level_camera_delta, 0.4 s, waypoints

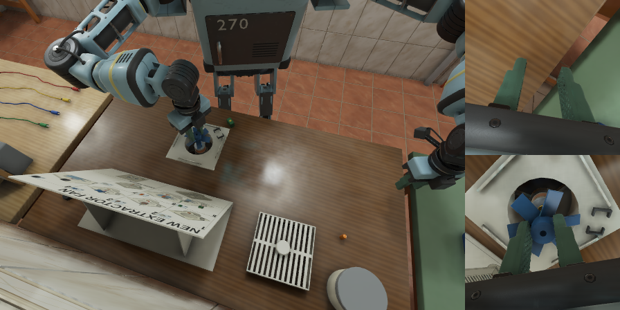R -131 568 400, -1 100 0, 68 1 73, 25. L 463 595 236, 0 100 0, 100 0 3, 36. Base. Camera 668, -3 87 49, 100 3 0

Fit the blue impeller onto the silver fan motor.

R500510500500500500475 L500500500
